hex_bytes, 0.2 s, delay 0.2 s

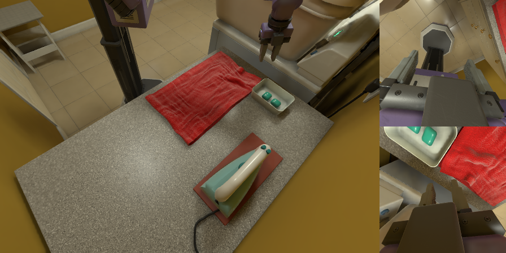R 326 448 572, 15 99 -3, -99 15 6, 34. L 53 277 960, 0 100 0, -5 0 -100, 94. Camera 586, 5 87 49, 100 -5 0

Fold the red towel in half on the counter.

8007FB808815809824A38800800800800800800000
